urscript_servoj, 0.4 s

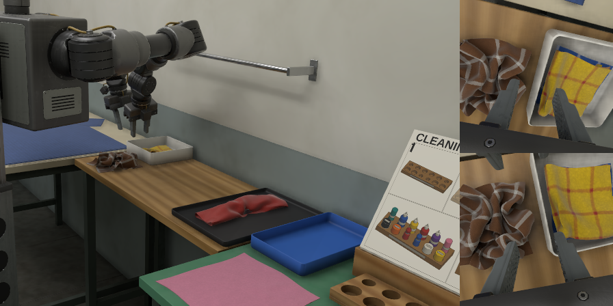R joints 96 2 -113 90 -49 -8 -78, 560 53 128, 26 30 -92, 94 -28 17, 43. L joints 94 24 -107 90 -64 -1 48, 595 156 130, 16 -14 -98, 94 -29 19, 41. Torso joints 746. Base. Camera -816 -1270 598, 80 54 -27, 57 -82 5
servoj([1.6812, 0.0323, -1.9796, 1.5650, -0.8517, -0.1432, -1.3530]) # right
rq_move(156) # right
servoj([1.6408, 0.4192, -1.8591, 1.5659, -1.1171, -0.0197, 0.8426]) # left
rq_move(160) # left
set_torso([0.746])
set_base([0.000, 0.000, 0.0000])

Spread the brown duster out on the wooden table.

servoj([1.6519, 0.0153, -1.9487, 1.7481, -0.9119, -0.2001, -1.1695]) # right
rq_move(146) # right
servoj([1.6243, 0.4977, -1.8704, 1.7834, -1.1450, -0.0121, 0.9696]) # left
rq_move(153) # left
set_base([0.000, 0.000, 0.0002])
